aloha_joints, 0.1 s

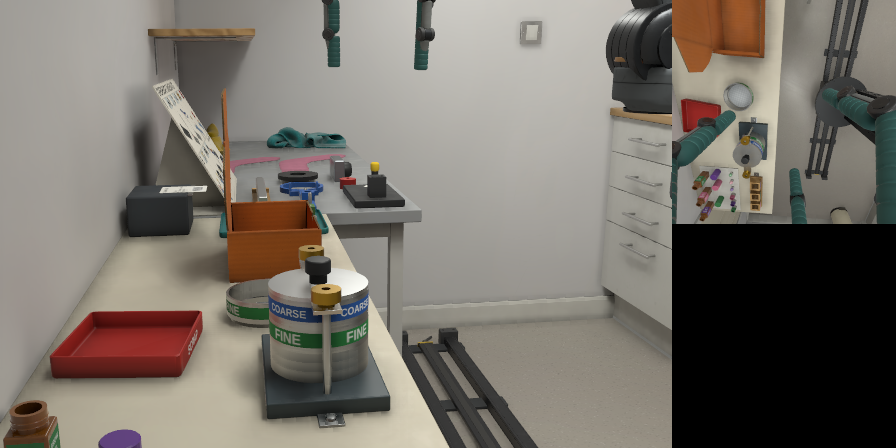R joints 59 -55 13 85 -30 97 -170, 481 -161 305, 2 -1 -100, -68 -73 -1, 128. Torso joints 749. Camera 663 745 325, -12 -97 -23, -99 12 -1
[1.025, -0.955, 0.228, 1.482, -0.524, 1.694, -2.973, 1.00, 0.749]

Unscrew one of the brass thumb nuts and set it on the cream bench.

[1.015, -0.954, 0.233, 1.486, -0.521, 1.683, -2.907, 1.00, 0.749]
